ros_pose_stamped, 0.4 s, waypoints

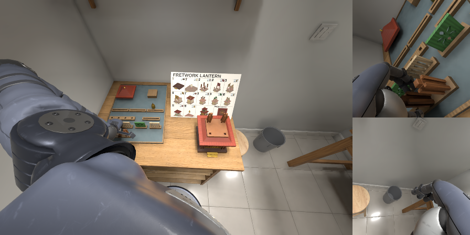R 530 -290 531, 0 0 -100, 100 0 0, 96, tips 15 -12 123, 21 106 124, 4 106 125, -13 107 122, -28 104 102. L 210 539 69, -19 28 -94, -83 -56 0, 36, tips 14 -21 125, 24 -72 125, 6 -72 126, -10 -40 66, -22 -39 60. Base. Head 35 56. Camera 108 41 768, 46 32 -83, 58 -82 0
right_pose: {position: {x: 0.5296, y: -0.2895, z: 0.5312}, orientation: {x: -0.707, y: -0.707, z: 0.000, w: 0.000}}
right_gripper: {position: 0.0960}
right_thumb: {thumb_x: 0.0149, thumb_y: -0.0121, thumb_z: 0.1231}
right_index: {index_x: 0.0211, index_y: 0.1057, index_z: 0.1242}
right_middle: {middle_x: 0.0040, middle_y: 0.1063, middle_z: 0.1253}
right_ring: {ring_x: -0.0125, ring_y: 0.1067, ring_z: 0.1216}
right_little: {little_x: -0.0281, little_y: 0.1044, little_z: 0.1022}
left_pose: {position: {x: 0.2095, y: 0.5386, z: 0.0694}, orientation: {x: -0.870, y: 0.460, z: 0.155, w: 0.081}}
left_gripper: {position: 0.0361}
left_thumb: {thumb_x: 0.0145, thumb_y: -0.0210, thumb_z: 0.1248}
left_index: {index_x: 0.0238, index_y: -0.0723, index_z: 0.1255}
left_middle: {middle_x: 0.0059, middle_y: -0.0718, middle_z: 0.1257}
left_ring: {ring_x: -0.0098, ring_y: -0.0400, ring_z: 0.0658}
left_little: {little_x: -0.0217, little_y: -0.0387, little_z: 0.0596}
base: {forward: 0.0000, left: 0.0000, turn_left: 0.000}
head: {pan: 0.613, tilt: 0.978}

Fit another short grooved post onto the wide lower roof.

right_pose: {position: {x: 0.5295, y: -0.2896, z: 0.5311}, orientation: {x: -0.707, y: -0.707, z: 0.000, w: 0.000}}
right_thumb: {thumb_x: 0.0149, thumb_y: -0.0120, thumb_z: 0.1231}
left_pose: {position: {x: 0.2095, y: 0.5385, z: 0.0697}, orientation: {x: -0.871, y: 0.460, z: 0.155, w: 0.081}}
left_gripper: {position: 0.0195}
left_thumb: {thumb_x: 0.0152, thumb_y: -0.0296, thumb_z: 0.1239}
left_index: {index_x: 0.0239, index_y: -0.0639, index_z: 0.1247}
left_middle: {middle_x: 0.0059, middle_y: -0.0636, middle_z: 0.1249}
left_ring: {ring_x: -0.0098, ring_y: -0.0399, ring_z: 0.0658}
left_little: {little_x: -0.0207, little_y: -0.0387, little_z: 0.0596}
head: {pan: 0.610, tilt: 0.977}
